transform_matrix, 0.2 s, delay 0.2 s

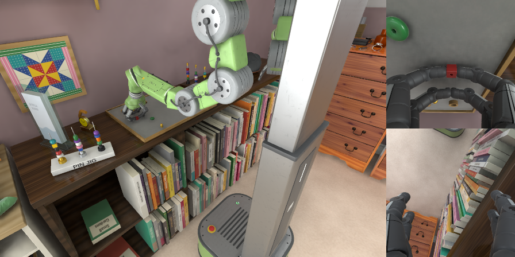R 252 -525 85, 0 -1 -100, 91 41 0, 126, tips 18 -74 147, 18 74 147, -18 74 147, -18 -74 147. L 580 246 16, 37 0 -93, 1 100 0, 10, tips 18 14 130, 18 -12 130, -18 -5 130, -18 7 130. Base. Camera -303 665 549, 61 -57 -55, -69 -72 -3
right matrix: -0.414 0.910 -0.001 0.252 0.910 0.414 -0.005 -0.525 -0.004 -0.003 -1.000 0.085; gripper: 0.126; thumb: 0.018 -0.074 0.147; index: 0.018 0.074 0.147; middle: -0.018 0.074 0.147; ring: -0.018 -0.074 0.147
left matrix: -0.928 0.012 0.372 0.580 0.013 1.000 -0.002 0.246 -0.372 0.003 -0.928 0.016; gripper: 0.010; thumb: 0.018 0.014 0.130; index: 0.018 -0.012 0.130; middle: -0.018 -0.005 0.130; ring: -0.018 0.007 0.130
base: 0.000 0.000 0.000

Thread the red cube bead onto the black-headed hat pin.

right matrix: -0.414 0.910 0.000 0.252 0.910 0.414 -0.005 -0.525 -0.004 -0.002 -1.000 0.085
left matrix: -0.928 0.012 0.372 0.579 0.013 1.000 -0.002 0.248 -0.372 0.003 -0.928 0.021; gripper: 0.000; thumb: 0.018 0.009 0.128; index: 0.018 -0.006 0.128; middle: -0.018 0.000 0.127; ring: -0.018 0.001 0.127
